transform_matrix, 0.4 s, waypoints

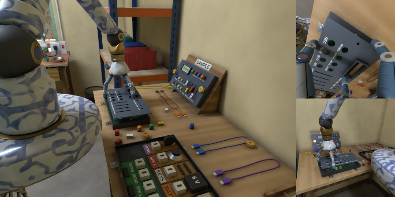R 357 343 60, 5 -8 -100, 100 1 5, 138, tips 0 -79 147, 67 36 147, -67 37 146. Base. Camera 200 -479 426, 30 85 -43, 95 -32 1
matrix: -0.001 0.999 0.047 0.357 0.996 0.005 -0.084 0.343 -0.084 0.047 -0.995 0.060; gripper: 0.138; thumb: 0.000 -0.079 0.147; index: 0.067 0.036 0.147; middle: -0.067 0.037 0.146
base: 0.000 0.000 0.000

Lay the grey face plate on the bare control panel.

matrix: -0.003 0.999 0.048 0.352 0.997 0.007 -0.081 0.352 -0.081 0.047 -0.996 0.058; gripper: 0.124; thumb: 0.001 -0.072 0.149; index: 0.044 0.030 0.151; middle: -0.043 0.030 0.150
